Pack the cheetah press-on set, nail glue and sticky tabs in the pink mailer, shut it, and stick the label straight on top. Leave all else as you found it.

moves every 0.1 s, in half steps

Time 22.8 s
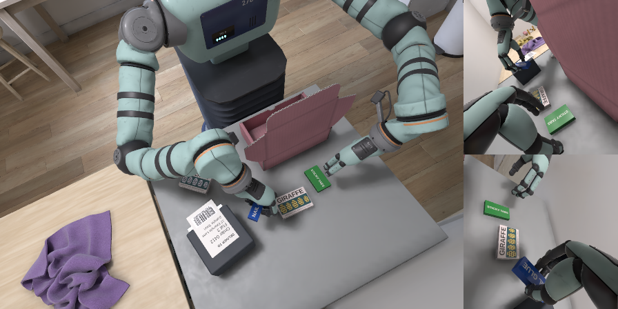C563 R493649293486599493589510456019t513522604i518554605m503555605e420640323 L543656317489598518585500552054t513494605i517427606m503428605e588626389

R409460567503534503500 L455520488
R418456576501536510500e424434497 L465520490
R429454585503536520500 L470520493
R444452597507538527500 L477514497
R460454610510540533500 L489506500
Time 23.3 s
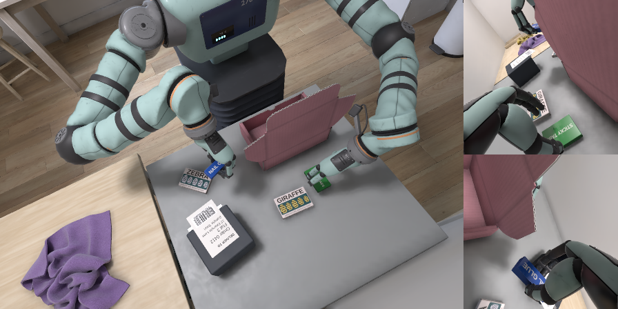C563 R473638316470595501567522429019t513522604i518554605m503555605e400617321 L535661314489598518585500553054t513494605i517427606m503428605e583630386

R491468613510540530500
R535490612507538516500e603398471
R570512597500532500500e626444471
R590532571492524486500e632486479
R593540551486516474500e615514488
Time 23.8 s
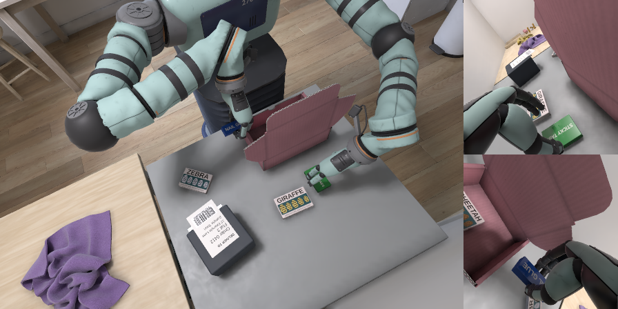C563 R487641340469595509543522412019t513522604i518554605m503555605e426592315 L535662314489598518585500553054t513494605i517427606m503428605e582630385

R587542540482510467500e600516499
R576538531480506469500e585522503
R564530524483502472500t502510498i499492498m500496499
R544520516489500480500
R520508509494498489500
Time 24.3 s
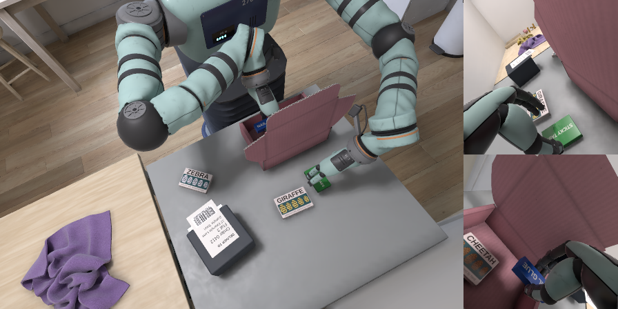C563 R504650346491599496542500409019t513522604i518553606m503554605e447596316 L535661314489598518585500553054t513494605i517427606m503428605e582630385

hold
R499498501
hold
R499510501 L500506503
R496534501501502501500 L500520500501498501500
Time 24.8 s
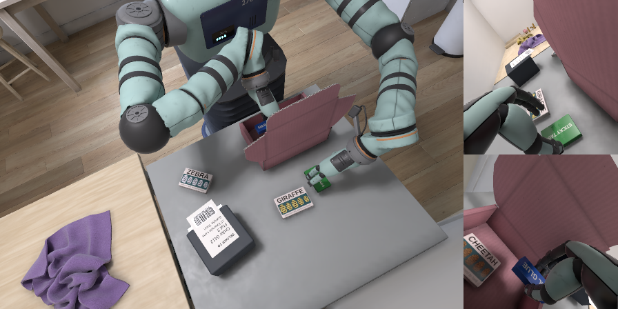C563 R504652346492600496543500410019t513522605i518553606m503554605e447598315 L535663314489598518584500554054t513494605i517427606m503428605e582630386

R496552501 L499530499
R496560501e490572499 L499534501
R496560501 L497530503
R497554503 L499524501
R499544504 L500518503t500495500i500504500m500505500
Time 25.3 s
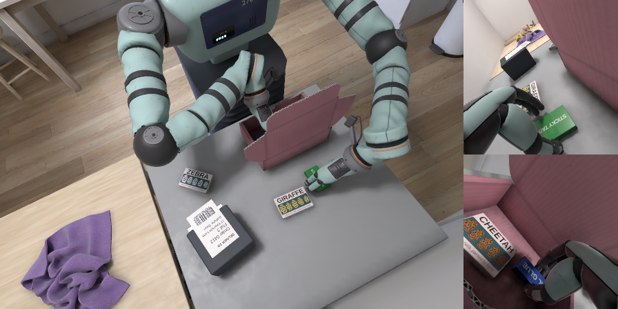C563 R503669345491600496542500409019t513522605i518553606m503554605e446614316 L535672314488598518584500554053t513494605i517428606m503428605e580635386

R500530503 L500512503
R499518501t500506499i500496499m500499499 L500506503i500504500m500505500
R499508501t500501500i500499500m500499500 Lt500496500i500504500m500505500
R500502503t500499500i500501500m500501500 Lt500496500i500505500m500505500
R500498503t500499500i500502500m500502500 Lt500496500i500505500m500505500
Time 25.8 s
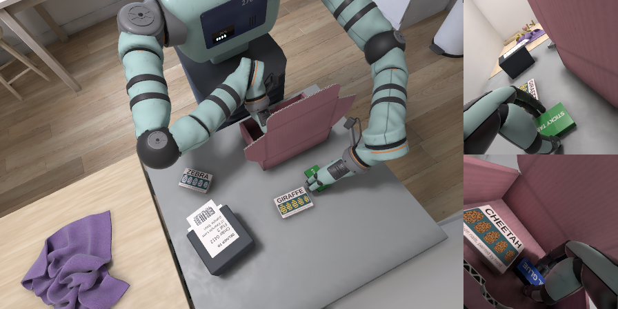C563 R503673345492600496542500409022t513520605i518554606m503555605e445619317 L535673314488598518584500554040t513487605i517435606m504436605e580636387

Rt500498500i500503500m500503500 L499498501t500496500i500505500m500505500
Rt500497500i500503500m500503500 Lt500501500i500506500m500499500
Rt500492500i500511500m500508500 Li500506500m500499500
Rt500495500i500512499 Lt500496499i500502499m500502499
Ri500511499 Lt500490499i500503499m500503500
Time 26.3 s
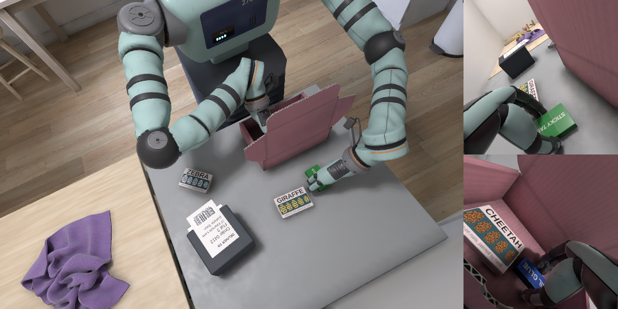C563 R503673345492600496542500409038t513514605i518565605m503563605e445619317 L535673314488598518584500554038t513488604i517439606m504437605e580636387

Ri500504499 Lt501486498i500505498m500504499
R499482501i500499500m500501500 L500484503499498499500i500506499
R500454500i500497501 L500460503500498497500i500507498m500505499
R501426501503498503500t500497500i500500501m500504500e501444493 L517440509503492494500i500507499
R503404506507494510500e501426493 L548434520509484489500
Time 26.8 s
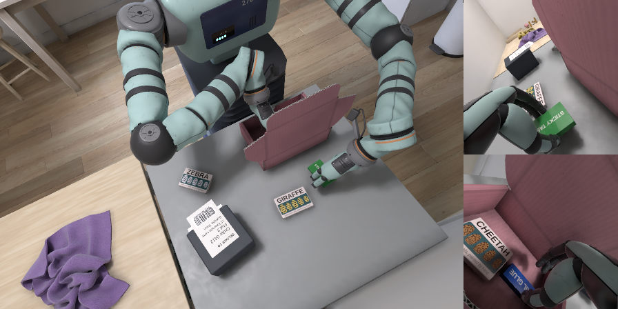C563 R504661345490599498543502410041t513512605i518567606m503566605e446611315 L538665315491598519581496558035t513486604i518439605m504437605e583632387

R499404513511484520500e503424497 L575442533513476485500
R493424524517472534500e501442499 L592458544516472485500
R483446525521460541500 L596470554514468486500
R472458520522454537500 L596474563511464489500
R458464505521448527500 L584478577507464496500e560484587
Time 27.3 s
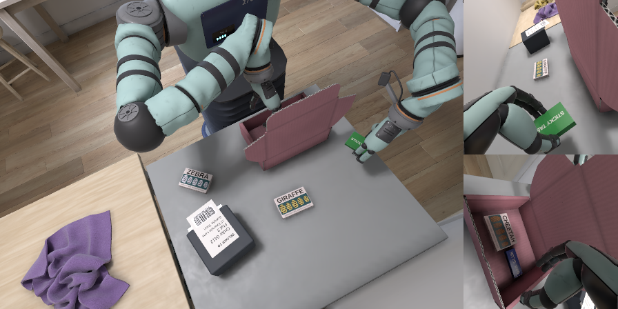C563 R498644350460591505565532431044t513511605i518567606m503568605e445597315 L563655330495596528559480578035t513486604i518439605m504438605e599621401

R445458487520444511500e419544490 L573476591500462500500e560488609
R437454467523444494500e385570495 L553474605493462501500
R431452450524446482500e366588509 L529474618487460501500
R427456437524448476500e368598526 L497474619490460496500
R424464429521448473500e387598542 L461472614499460487500
